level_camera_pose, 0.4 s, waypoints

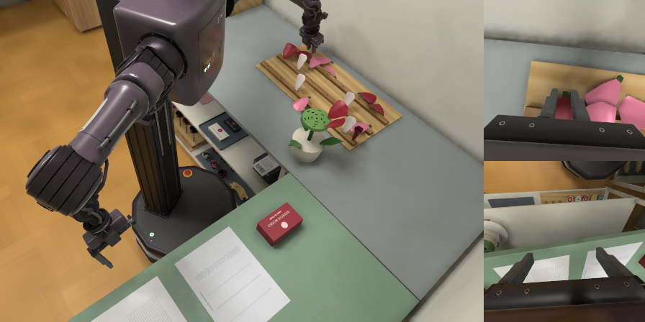R -252 992 392, 39 91 -15, 71 -19 68, 110. L 415 1030 1431, 25 93 28, 64 5 -76, 23. Base. Camera 1822, 6 81 59, 100 -8 0
R437748348539591485571481568110 L604758608525593528564505424023 B500500500

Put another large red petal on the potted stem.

L605762608525593528564505424023
